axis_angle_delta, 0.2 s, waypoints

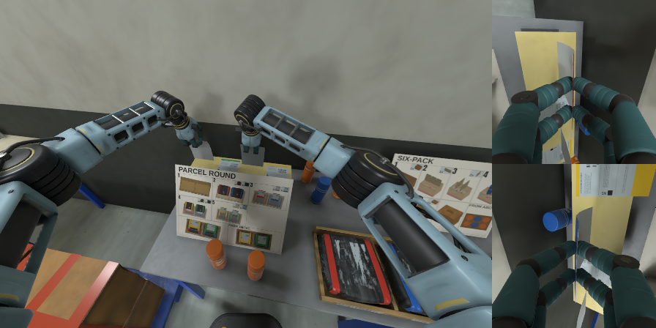R 653 -25 1128, 46 -7 -88, -87 15 -47, 0, tips 19 -3 131, 19 8 131, -19 7 132, -19 -4 131. L 693 207 1127, 46 -8 -88, 87 -15 47, 0, tips 19 4 130, 19 -6 131, -19 -7 130, -19 4 129. Base. Head 0 44. Camera 136 1 1530, 72 0 -70, 0 -100 0

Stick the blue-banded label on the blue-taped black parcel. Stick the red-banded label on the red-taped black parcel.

right position: 0.1 0.0 0.1; rotation: -0.32 0.93 -0.15 0.1; thumb: 0.0 1.2 -0.6; index: 0.0 -1.8 -1.0; middle: 0.0 -2.1 -1.2; ring: 0.0 1.7 -1.0
left position: 0.1 0.0 0.1; rotation: -0.13 0.99 -0.07 0.2; thumb: 0.0 -1.1 -0.6; index: 0.0 2.1 -1.3; middle: 0.0 1.4 -0.7; ring: 0.0 -1.4 -0.8
base: 0.0 0.0 0.0
